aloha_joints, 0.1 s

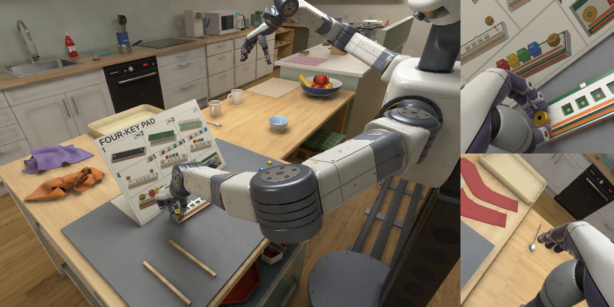R joints 108 29 -76 87 -107 94 -125, 616 -108 402, 0 0 -100, 100 0 0, 96, tips 15 -12 123, 21 106 124, 4 106 125, -13 107 122, -28 104 102. L joints 92 71 -114 91 76 -33 23, 587 429 47, 0 0 -100, -99 12 0, 16, tips 16 -32 123, 24 -63 125, 5 -63 125, -10 -43 57, -22 -42 52. Torso joints 625. Base. Camera 99 828 633, 49 -70 -53, -83 -56 -3
[1.604, 1.234, -1.986, 1.587, 1.325, -0.569, 0.400, 0.17, 0.016, -0.032, 0.123, 0.024, -0.063, 0.125, 0.005, -0.063, 0.125, -0.010, -0.043, 0.057, -0.022, -0.042, 0.052, 1.886, 0.508, -1.323, 1.510, -1.864, 1.632, -2.184, 1.00, 0.015, -0.012, 0.123, 0.021, 0.106, 0.124, 0.004, 0.106, 0.125, -0.013, 0.107, 0.122, -0.028, 0.104, 0.102, 0.625, 0.000, 0.000, 0.000]

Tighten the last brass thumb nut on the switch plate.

[1.586, 1.216, -1.960, 1.660, 1.000, -0.722, 0.932, 0.18, 0.016, -0.032, 0.124, 0.024, -0.064, 0.125, 0.005, -0.064, 0.125, -0.010, -0.043, 0.056, -0.022, -0.042, 0.052, 1.886, 0.508, -1.323, 1.510, -1.864, 1.632, -2.184, 1.00, 0.015, -0.012, 0.123, 0.021, 0.106, 0.124, 0.004, 0.106, 0.125, -0.013, 0.107, 0.122, -0.028, 0.104, 0.102, 0.625, 0.000, 0.000, 0.000]
